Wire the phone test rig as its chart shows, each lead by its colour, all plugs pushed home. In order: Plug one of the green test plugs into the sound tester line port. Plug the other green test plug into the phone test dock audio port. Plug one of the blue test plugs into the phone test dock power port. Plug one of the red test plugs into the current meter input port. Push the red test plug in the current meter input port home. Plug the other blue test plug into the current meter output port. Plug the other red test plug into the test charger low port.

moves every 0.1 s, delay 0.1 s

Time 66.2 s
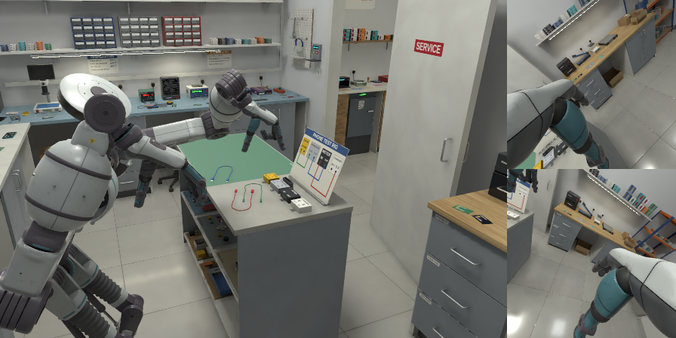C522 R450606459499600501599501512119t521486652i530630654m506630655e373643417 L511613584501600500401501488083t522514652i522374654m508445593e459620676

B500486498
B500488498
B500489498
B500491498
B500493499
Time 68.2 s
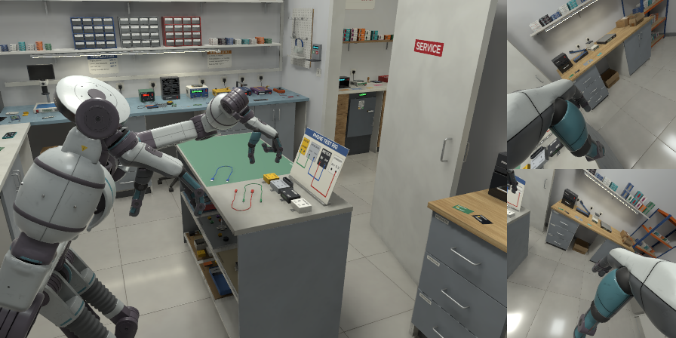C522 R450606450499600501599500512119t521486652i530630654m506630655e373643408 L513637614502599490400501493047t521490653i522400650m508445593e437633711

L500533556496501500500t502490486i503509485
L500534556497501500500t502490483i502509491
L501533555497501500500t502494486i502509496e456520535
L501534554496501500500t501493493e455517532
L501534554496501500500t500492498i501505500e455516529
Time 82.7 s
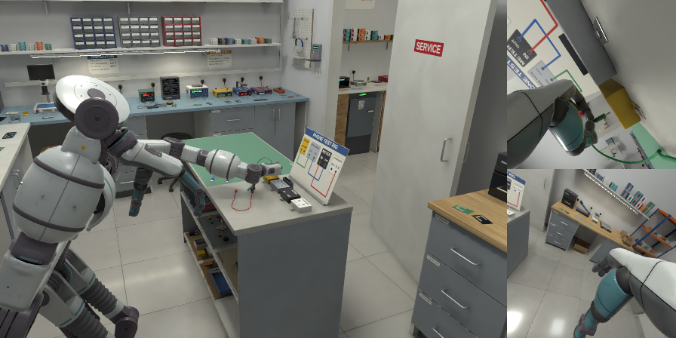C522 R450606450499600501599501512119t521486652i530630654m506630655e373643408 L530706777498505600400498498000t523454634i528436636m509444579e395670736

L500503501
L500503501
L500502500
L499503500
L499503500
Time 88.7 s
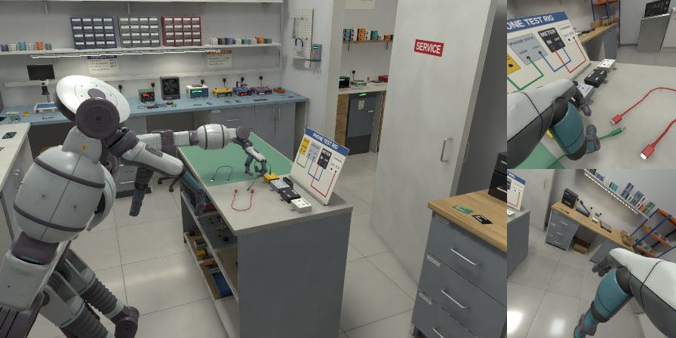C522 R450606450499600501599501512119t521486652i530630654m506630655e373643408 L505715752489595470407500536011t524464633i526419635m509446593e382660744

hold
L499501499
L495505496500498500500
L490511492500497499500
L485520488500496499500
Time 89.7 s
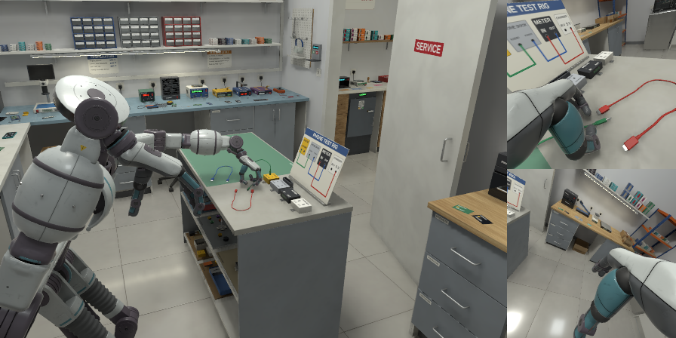C522 R450606450499600501599501512119t521486652i530630654m506630655e373643408 L498727746490595469404500529011t524464633i526419635m509446593e371661747

hold
hold
hold
L500502501
L500503501
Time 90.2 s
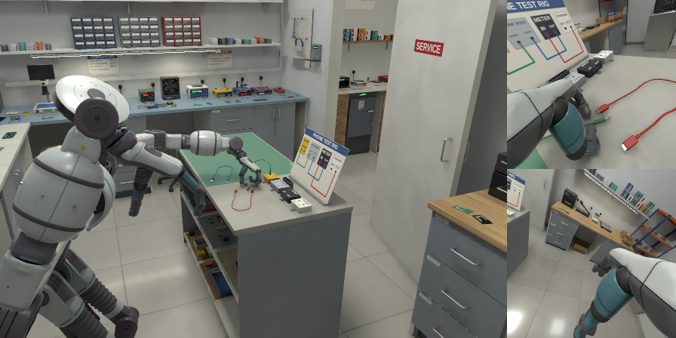C522 R450606450499600501599501512119t521486652i530630654m506630655e373643408 L498727746490594469404500529011t524464633i526419635m509446593e371661747

L500505500
L500505500
L500505500
L500505500e501498500
L500506500
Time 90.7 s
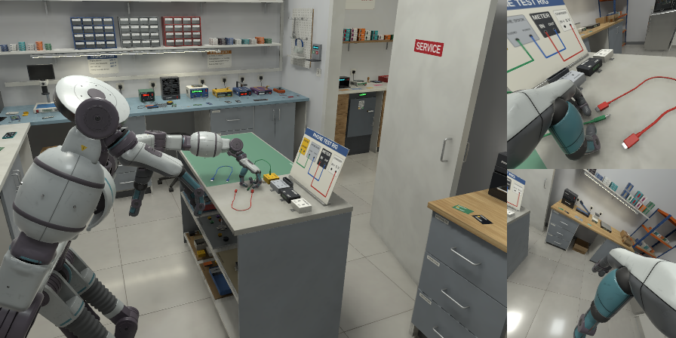C522 R450606450499600501599501512119t521486652i530630654m506630655e373643408 L498730746490594468404500529011t524464633i526419635m509446593e371662747

L500500500
hold
Lt500500501
hold
hold
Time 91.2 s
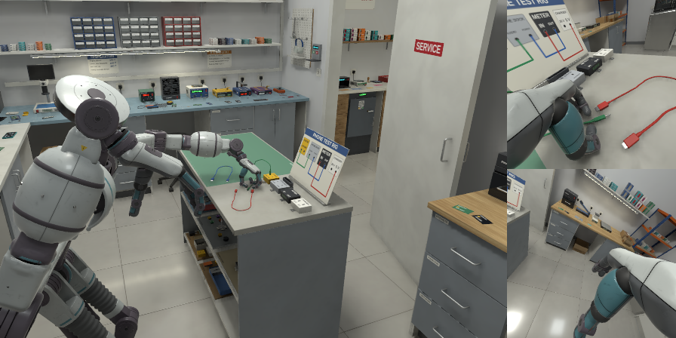C522 R450606450499600501599501512119t521486652i530630654m506630655e373643408 L498730746490594469404500529011t525464633i526419635m509446593e371661747

hold
Lt499499500i500502500
Lt500496500i501505500
hold
Lt500497500i501505500
Lt499498500i500505500
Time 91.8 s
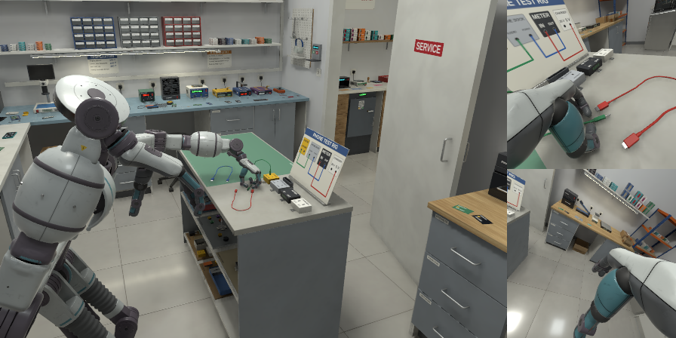C522 R450606450499600501599501512119t521486652i530630654m506630655e373643408 L498730746490594469404500529004t525460633i527425635m509446593e371661747

L500500500i500505500
Lt500497500i501505500
Lt500497500i500505500
Lt500496500i500505500
Lt500496500i500504500
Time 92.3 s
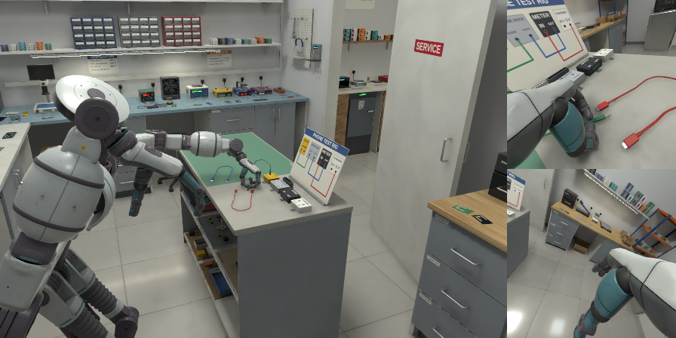C522 R450606450499600501599501512119t521486652i530630654m506630655e373643408 L498730746490594469404500529000t524456633i527432635m509446593e371661747

Lt500496500
Lt500499500i500501500
Lt501497498i501504498m500500499
Lm500500497
hold
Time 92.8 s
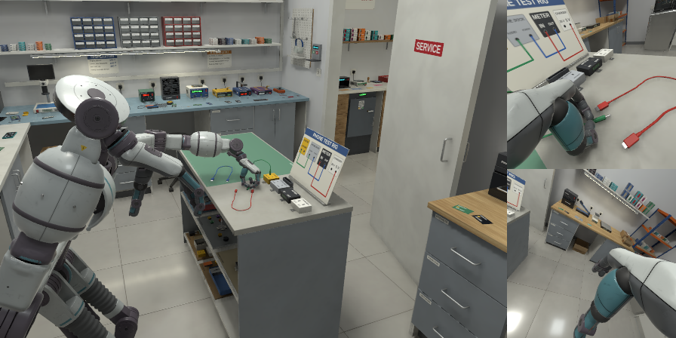C522 R450606450499600501599501512119t521486652i530630654m506630655e373643408 L498730746490594469404500529000t524454633i528435635m509446591e371661747

Lt500496499i500504498m500500496
Lm500500496
Lt500495498i501505497m500500496
Li501506497m500500496
Lm500500496
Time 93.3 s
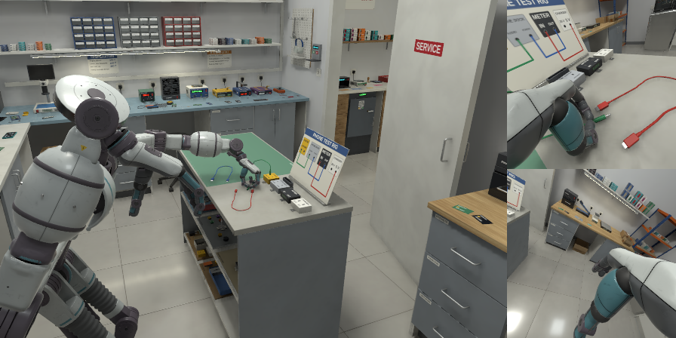C522 R450606450499600501599501512119t521486652i530630654m506630655e373643408 L498730746490594469404500529000t524454633i528435636m509446586e371661747

hold
Lm500500496
hold
hold
Lm500499498
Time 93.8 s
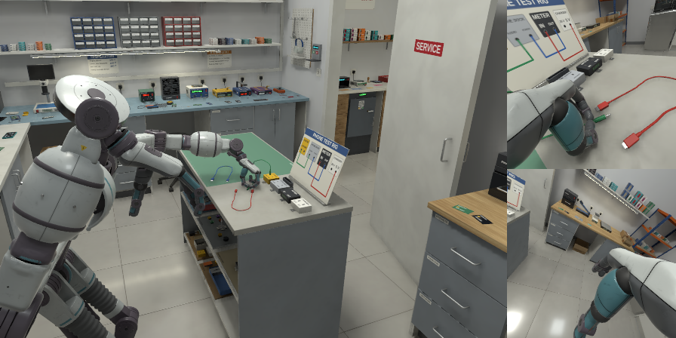C522 R450606450499600501599501512119t521486652i530630654m506630655e373643408 L498730746490594469404500529000t524454633i528435636m509445579e371661747

hold
L500500500
L500497500
L500492500
L500485500
L500480500
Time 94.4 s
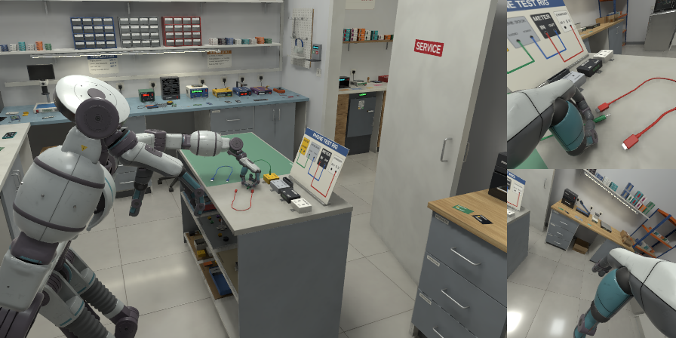C522 R450606450499600501599501512119t521486652i530630654m506630655e373643408 L498725746491594469404500529000t524454633i528435636m509445579e371660747

L500480500
L500484500
L500492500
L501497500
hold
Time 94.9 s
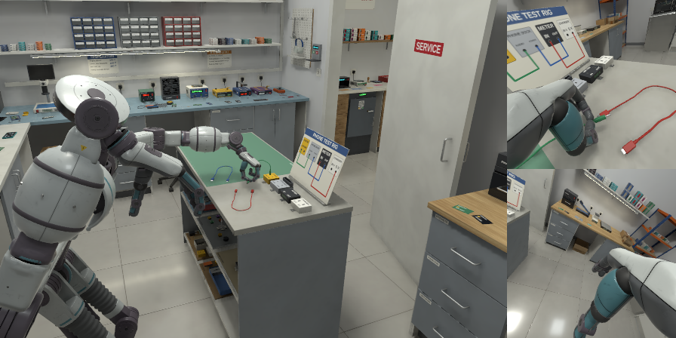C522 R450606450499600501599501512119t521486652i530630654m506630655e373643408 L498720746490594469404500529000t524454633i528435636m509445579e370658748

hold
L501488499503500499500
L503475497506499498500
L507465496513497496500t501494497
L509465494520496494500
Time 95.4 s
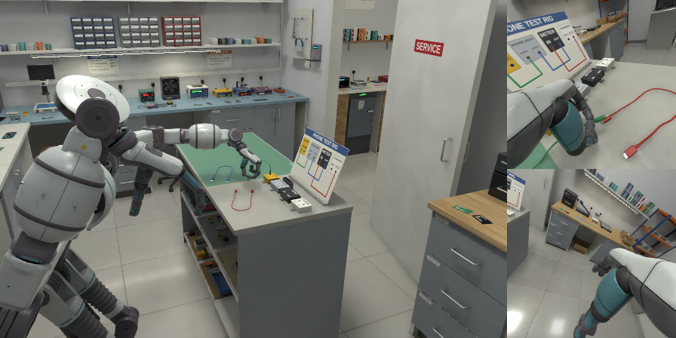C522 R450606450499600501599501512119t521486652i530630654m506630655e373643408 L500709745495598482403500526000t524454633i528435636m509445579e367654749

L512466494523496493500
L513470495524496493500t501493497i502507496
L514475496524496494500t501491496i502508495
L515477496525496494500t501490495i502510494
L516480496525496495500t501489494i501511493
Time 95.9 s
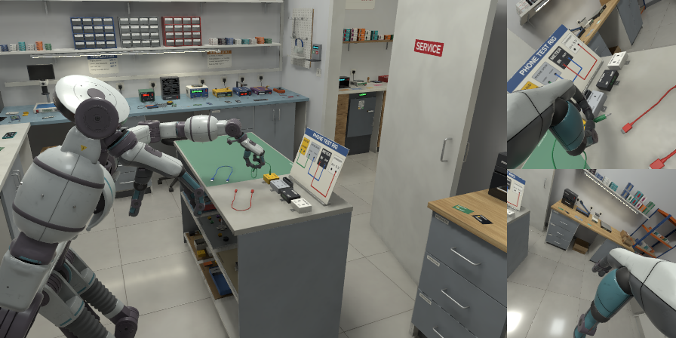C522 R450606450499600501599501512119t521486652i530630654m506630655e373643408 L508695745507596526402502519000t524453633i529435636m509445579e366649750

L517481497525496495500t501488494i501512493
L518483497526495495500
L518485497526495496500
L519487498526495497500i499512492
L519488499526495497500e528508492
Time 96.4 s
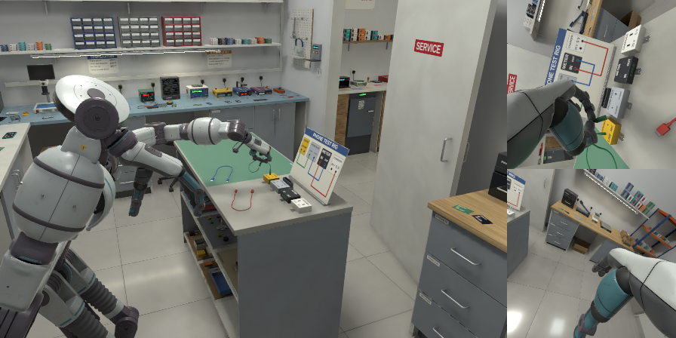C522 R450606450499600501599501512119t521486652i530630654m506630655e373643408 L517685746509575566401503511000t522454634i530436635m509445579e376652747

L520490499526495497500t503487493
L521492500526495497500
L522494501527495498500
L523497503527494499500
L525500504527494499500
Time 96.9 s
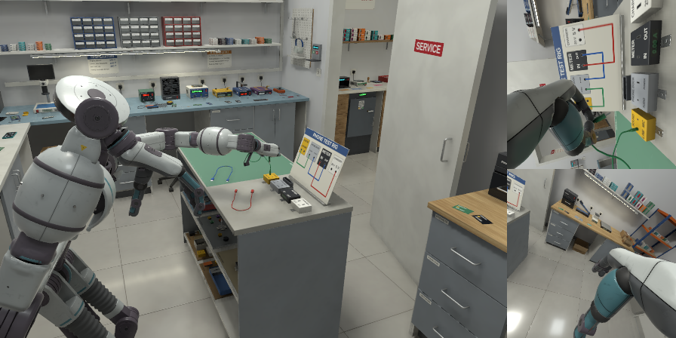C522 R450606450499600501599501512119t521486652i530630654m506630655e373643408 L527679747505541591400505503000t522453634i528436636m509445579e392659741

L525503504525495500500e533512482
L523506504519496500500
L518507505512498500500
L510507503506499501500
L503503502
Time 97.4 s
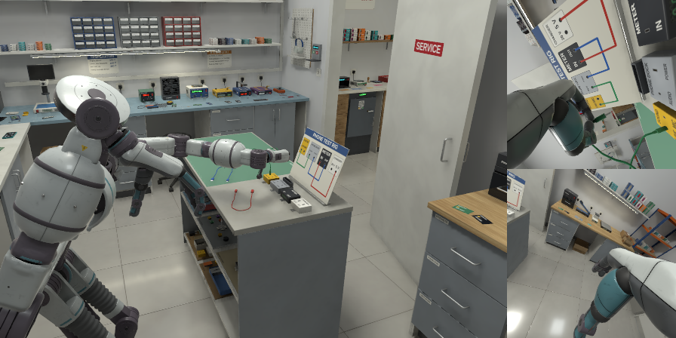C522 R450606450499600501599501512119t521486652i530630654m506630655e373643408 L538680750499514599400505498000t522453634i528436636m509445579e404664734

Lt504490495i502509494
Lt503493497i501506496
hold
hold
hold
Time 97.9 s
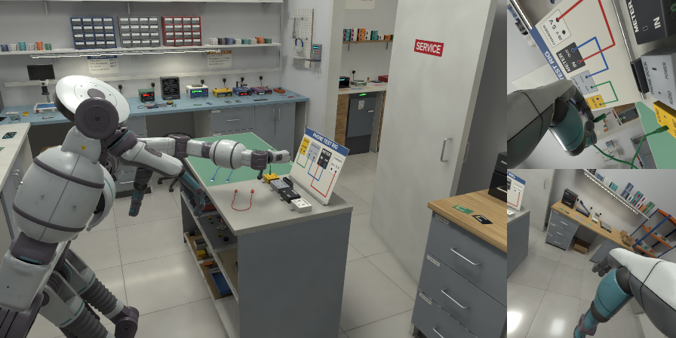C522 R450606450499600501599501512119t521486652i530630654m506630655e373643408 L538680750499514599400505499000t522454634i528436636m509445579e404664734

L500501500
hold
hold
hold
hold
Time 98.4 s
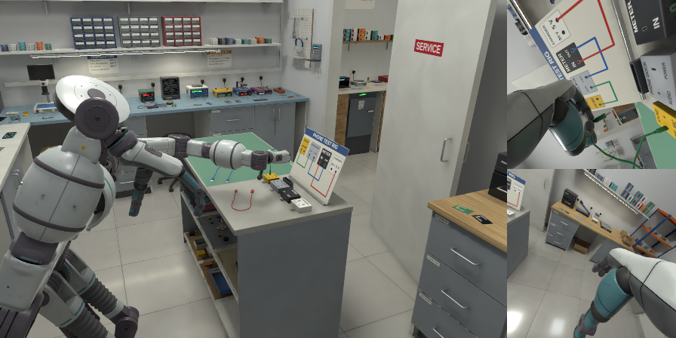C522 R450606450499600501599501512119t521486652i530630654m506630655e373643408 L538680750499514599400505499000t522454634i528436636m509445579e404664734

hold
hold
hold
hold
hold
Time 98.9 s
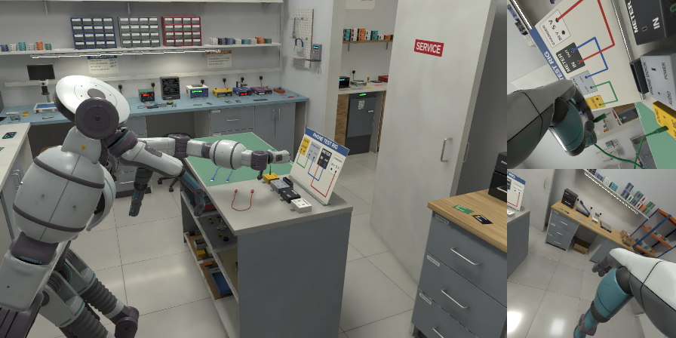C522 R450606450499600501599501512119t521486652i530630654m506630655e373643408 L538680750499514599400505499000t522454634i528436636m509445579e404664734

hold
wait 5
L500509500502500501500
L501519500504500502500
L501532501505499503500
L501536502505499503500e506512493
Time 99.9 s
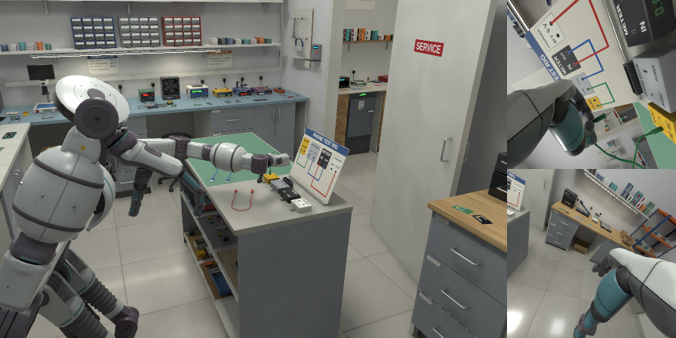C522 R449606450499600501599501512119t521486652i530630654m506630655e373643408 L538687750498509600400503498000t522454634i528436636m509445579e405667732

L501533501e503509495
L500521500502500501500
L499511499t503491496i502508495
Lt503493497i501506497
hold
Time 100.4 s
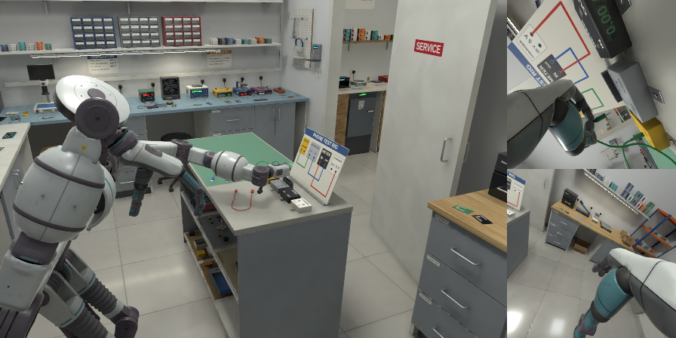C522 R450606450499600501599501512119t521486652i530630654m506630655e373643408 L538697750498506600400501498000t523454634i528436636m509445579e407670730

hold
Li501506496
hold
hold
hold
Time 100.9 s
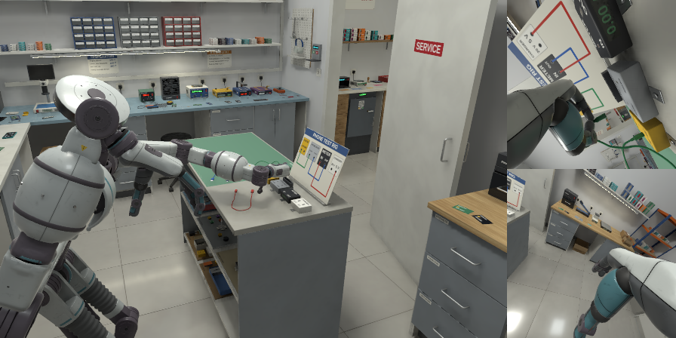C522 R450606450499600501599501512119t521486652i530630654m506630655e373643408 L538697750498506600400501498000t523454634i528436636m509445579e406670730

hold
hold
hold
L500509501
L500518501
L500521501
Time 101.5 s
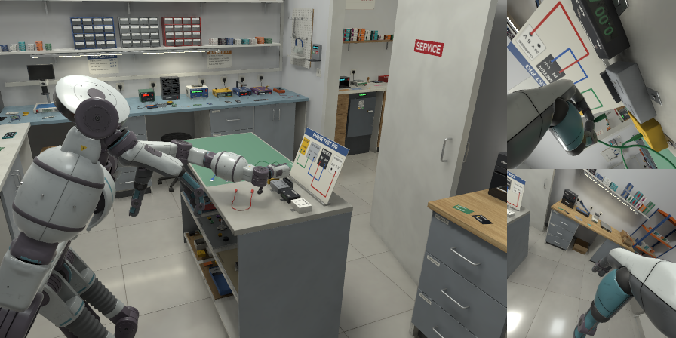C522 R450606450499600501599501512119t521486652i530630654m506630655e373643408 L538702751498506600400501498000t523454634i528436636m509445579e407672730

L500517501
L500511500
L500504500
hold
hold
L499502499
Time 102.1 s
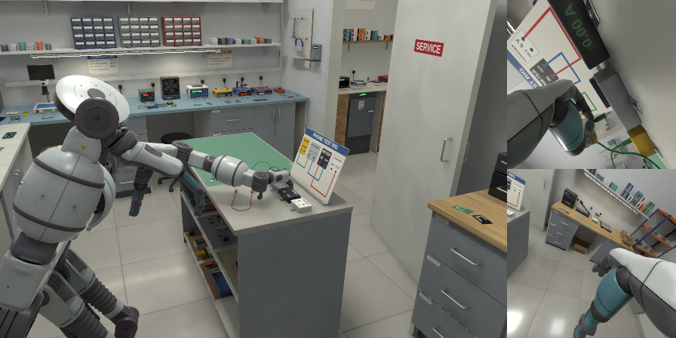C522 R450606450499600501599501512119t521486652i530630654m506630655e373643408 L538705751498506600400501498000t523454634i528436636m509445579e407674729

L499503499
L500503499
L500502500
L500503500
L500503500
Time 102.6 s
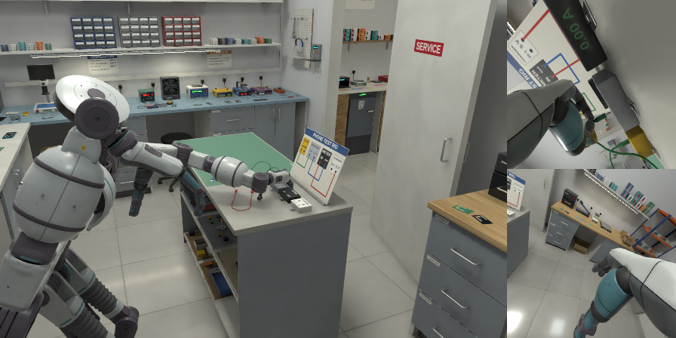C522 R450606450499600501599501512119t521486652i530630654m506630655e373643408 L538707751498506600400501498000t523454634i528436636m509445579e407674728

hold
L500501500
hold
hold
L500502499499500500500
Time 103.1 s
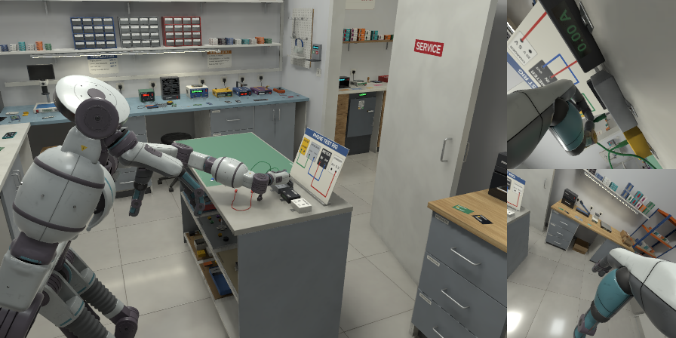C522 R450606450499600501599501512119t521486652i530630654m506630655e373643408 L538707751498506600400501498000t523454634i528436636m509445579e407675728

L500504499
L500506499499500501500
L500508500498500501500t502492496i501507496
L500509500498500501500t503491495i502508495
L500508501t503490495i502509494
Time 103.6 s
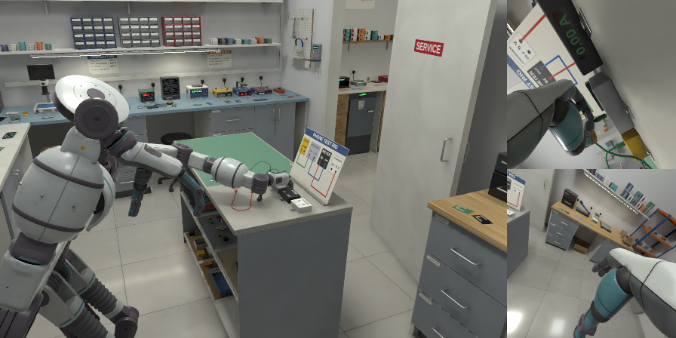C522 R449606450499600501599501512119t521486652i530630654m506630655e373643408 L538709750498508600400500498000t522453634i528436636m509445579e407675728

L500509500498500501500t503488494i502510493
L500510500i502512493
L500510501499501501500t504487493i502512492e501498501
Le500498501
L501506502500500501500
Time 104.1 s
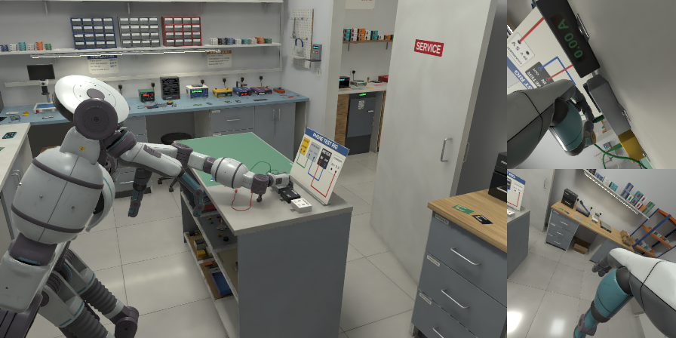C522 R449606450499600501599501512119t521486652i530630654m506630655e373643408 L538711750498510600400499498000t521453634i529436636m509445579e407675728

L500505501
hold
hold
L500504501t504492495i500507494m500500503
L500502501t503503498i499495498m500500507
Lt503510501i498485500m500501513
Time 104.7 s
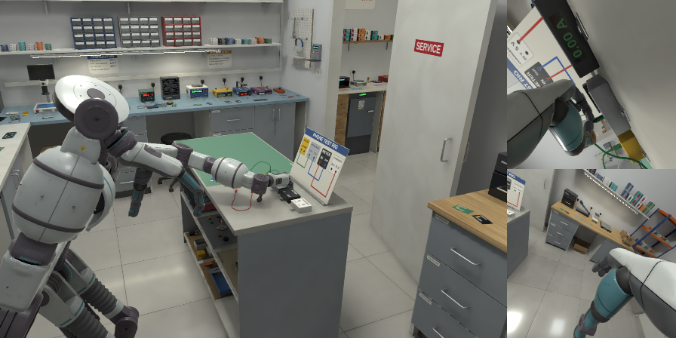C522 R450606450499600501599501512119t521486652i530630654m506630655e373643408 L538711750498510599400498498000t523455632i528433634m509445584e407675728

L499500499t503512502i498483501
L495494489t501509501i498489501m500500507
L487488482499500500500t500503499
L473485488493500500500
L461484501485501500500
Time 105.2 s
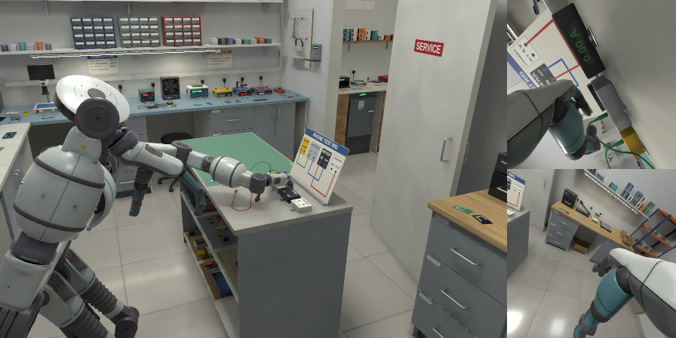C522 R450606450499600501599501512119t521486652i530630654m506630655e373643408 L532708745499514599400498499012t524464633i526419635m509445593e403673731

L457485513479501499500e453474531
L460488519475501499500
L463491522472501500500
L465492522471502501500
L467493523471502501500
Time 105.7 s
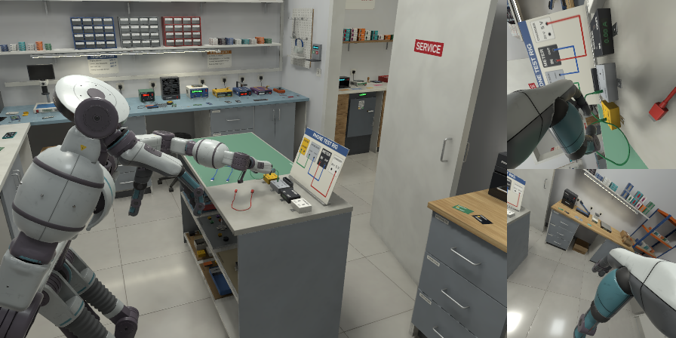C522 R450606450499600501599501512119t521486652i530630654m506630655e373643408 L512704753502555584400498503012t524464633i526419635m509445593e377659746

L467494525471501501500
L467495526471501501500
L468496527471502501500
L469498527471502501500
L470499528471502501500
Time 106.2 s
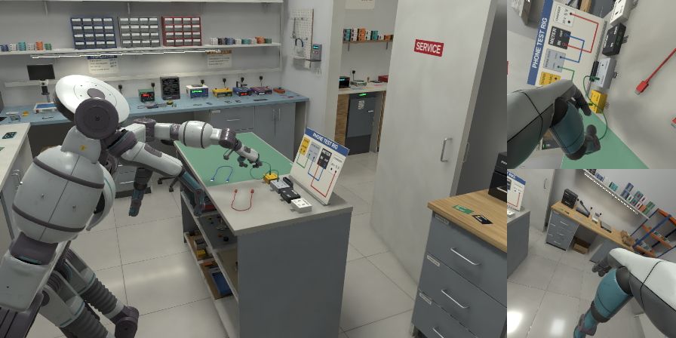C522 R449606450499600501599501512119t521486652i530630654m506630655e373643408 L495704765502588547400498508012t524464633i526419635m509445593e354645751

L471500528471502502500
L472501528472501502500
L472504528472501502500
L472507529472502502500
L473511529471502503500
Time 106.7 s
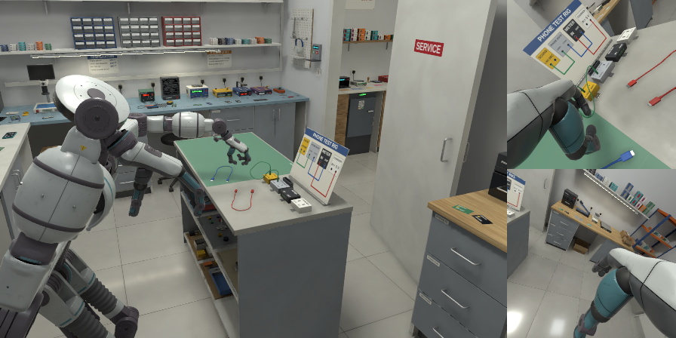C522 R450606450499600501599500512119t521486652i530630654m506630655e373643408 L478707778498600494401499513012t524464633i526419635m509445593e347640752

L475515527472502503500
L482519520481501502500
L488520513490500501500
L494513505
L497505502
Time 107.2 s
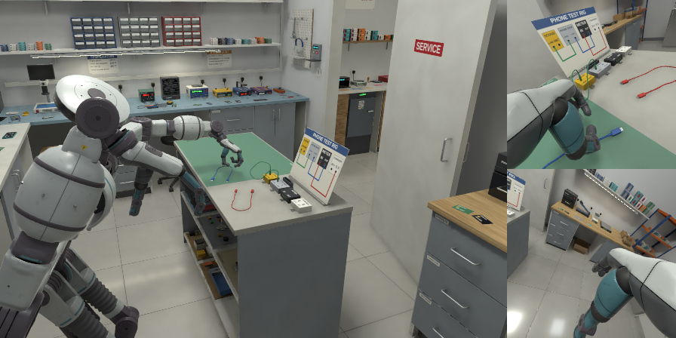C522 R450606450499600501599501512119t521486652i530630654m506630655e373643408 L471714784496595470401500515012t524464633i526419635m509445593e352646751

hold
L500500500
L500501499
L497505495
L494511490500499500500
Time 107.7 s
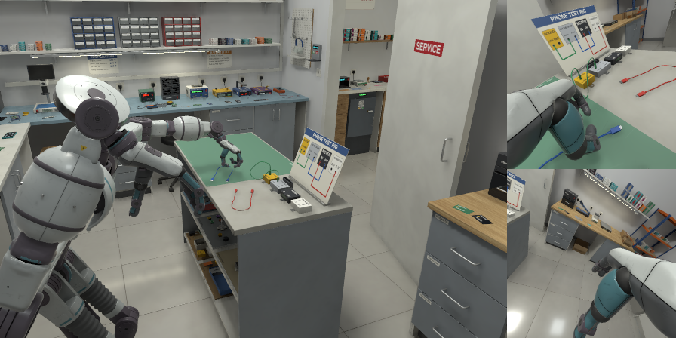C522 R450606450499600501599501512119t521486652i530630654m506630655e373643408 L470716783496595471401500515012t524464633i526419635m509445593e352646751

L491520486500497501500
L490526484
L493525488500498500500
L497519495
L499511498
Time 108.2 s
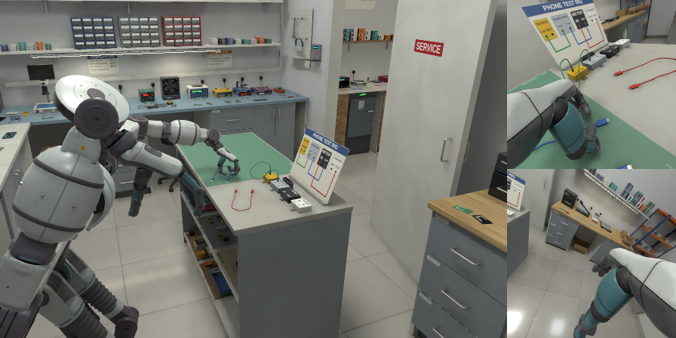C522 R450606450499600501599501512119t521486652i530630654m506630655e373643408 L467726778496596471401499511012t524464633i526419635m509445593e347644752

L500505499
L500500500
hold
hold
hold
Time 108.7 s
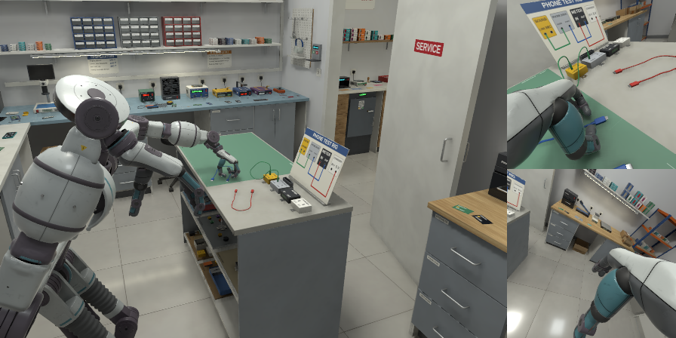C522 R450606450499600501599501512119t521486652i530630654m506630655e373643408 L467727777496596471401499511012t524464633i526419635m509445593e347644752

L500501500
L501502500
L501503499
L500504499
L500505500
L500506500
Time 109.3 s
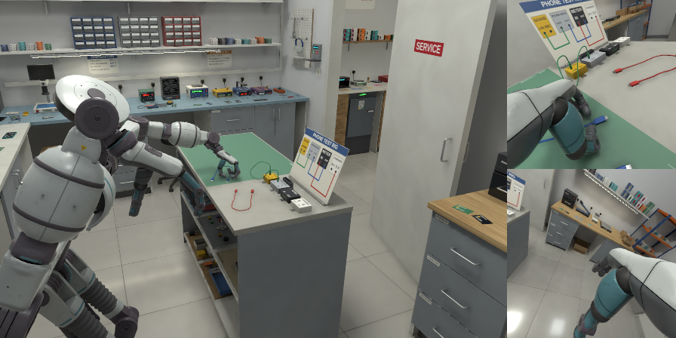C522 R450606450499600501599501512119t521486652i530630654m506630655e373643408 L467729777496596471401499511012t524464633i526419635m509445593e347645752

L500506500
L500505501
L500500500
hold
hold
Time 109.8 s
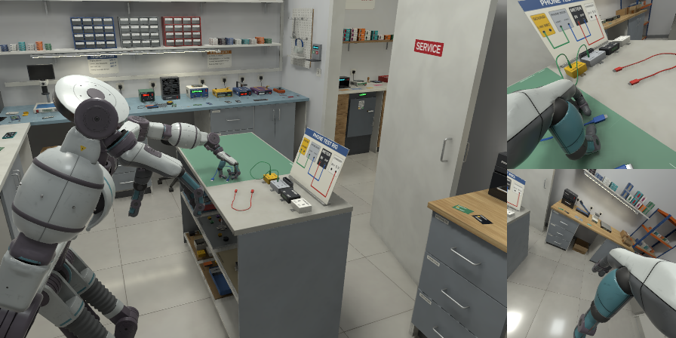C522 R450606450499600501599501512119t521486652i530630654m506630655e373643408 L467730777496596471401500511012t524464633i526419635m509445593e347645752

hold
hold
hold
Lt500497500i500503500
L500500501t500495500i501505500
hold
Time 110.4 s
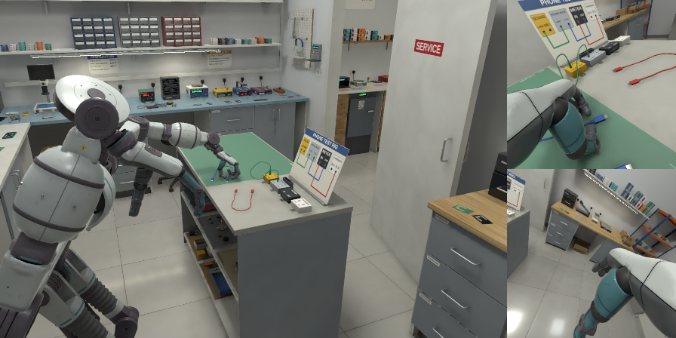C522 R450606450499600501599501512119t521486652i530630654m506630655e373643408 L467730777496596471401499511008t524462633i526422635m509445593e347645752

Li501505500
Li500505500
Lt500498500i500505500
Lt500497500i500505500
Lt500496500i501505500
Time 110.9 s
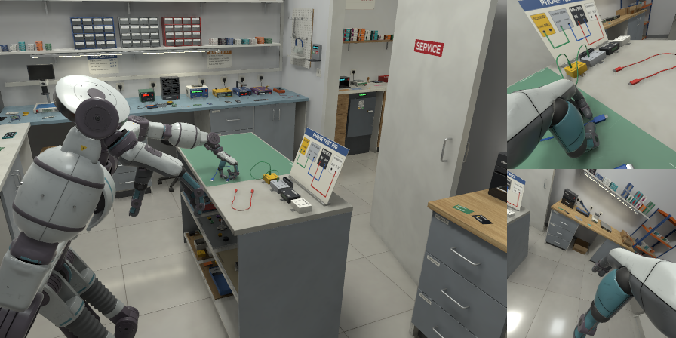C522 R450606450499600501599501512119t521486652i530630654m506630655e373643408 L467730777496596471401499511000t524458633i527429635m509445593e347645752

Lt500496500i501505500
Lt500496500
Lt500496500
Lt500499499i500502499m500500499
Lt501495497i501507496m500500497
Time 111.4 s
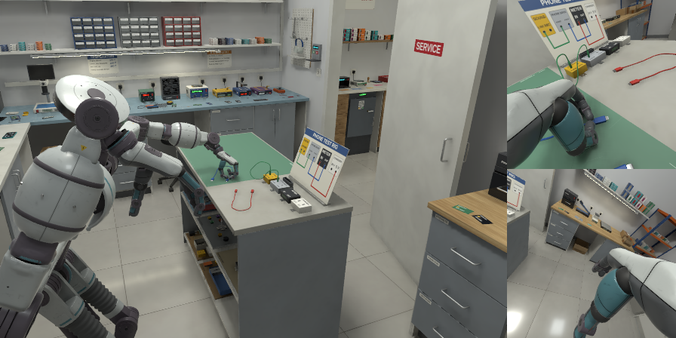C522 R450606450499600501599501512119t521486652i530630654m506630655e373643408 L467730777496596471401499511000t524455633i528433636m509445593e347645752

L500501500t502491494i502511493m500501496
Lt502489494m500500496
Lt502492496i502508495m500500496
Lt501496498i501505497m500500496
Lm500500496
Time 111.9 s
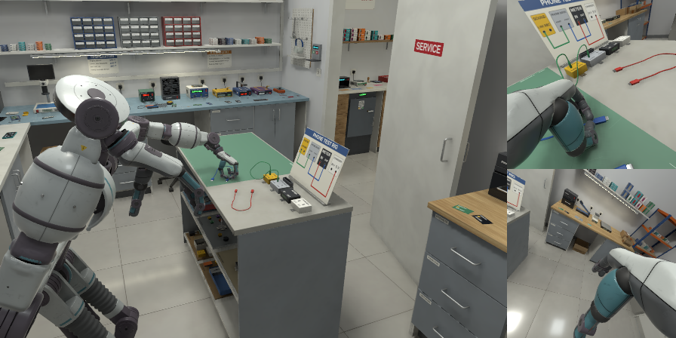C522 R450606450499600501599501512119t521486652i530630654m506630655e373643408 L467730777496596471401499511000t524455633i528433636m509446587e347645752

Lm500500496
Lm500500496
hold
Lm500500497
hold
Lm500499498
